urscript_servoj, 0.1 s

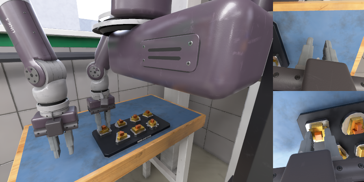R joints -56 56 48 47 -1 29 57, 305 178 851, 0 -1 -100, -1 -100 1, 26. L joints 40 44 46 110 0 -20 128, 223 325 868, 0 0 -100, 20 98 0, 24. Torso joints 855. Base. Camera -139 320 1134, 78 -55 -29, -57 -82 -1
servoj([-0.9835, 0.9823, 0.8347, 0.8147, -0.0089, 0.5118, 1.0033]) # right
rq_move(184) # right
servoj([0.6948, 0.7642, 0.8039, 1.9143, -0.0016, -0.3415, 2.2427]) # left
rq_move(189) # left
set_torso([0.855])
set_base([0.000, 0.000, 0.0000])

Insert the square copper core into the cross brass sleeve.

servoj([-0.9827, 0.9825, 0.8357, 0.8152, -0.0077, 0.5107, 1.0015]) # right
